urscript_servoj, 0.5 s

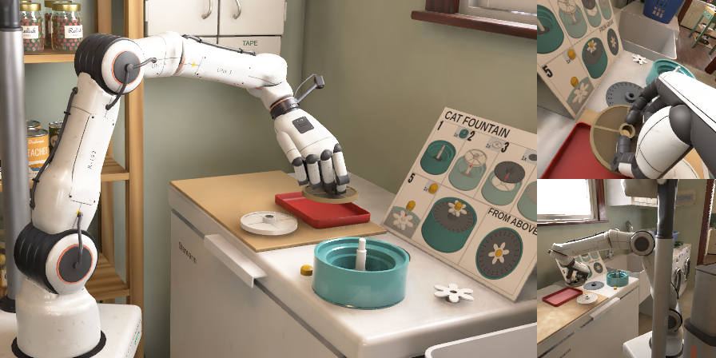R joints -47 14 90 -71 95 98, 572 312 85, 29 13 -95, 44 -90 1, 11, tips 24 42 154, 25 86 156, 9 64 89, -15 61 80, -31 59 72. Torso joints 306. Base. Camera 441 -1340 596, 0 96 -28, 100 2 4
servoj([-0.8247, 0.2379, 1.5651, -1.2368, 1.6507, 1.7119])
rq_move(234)
set_thumb([0.024, 0.042, 0.154])
set_index([0.025, 0.086, 0.156])
set_middle([0.009, 0.064, 0.089])
set_ring([-0.015, 0.061, 0.080])
set_little([-0.031, 0.059, 0.072])
set_torso([0.306])
set_base([0.000, 0.000, 0.0000])

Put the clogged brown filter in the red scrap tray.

servoj([-0.9261, 0.3902, 1.4559, -1.2291, 1.6514, 1.7940])
rq_move(255)
set_thumb([0.025, 0.048, 0.152])
set_index([0.026, 0.081, 0.154])
set_little([-0.031, 0.059, 0.073])
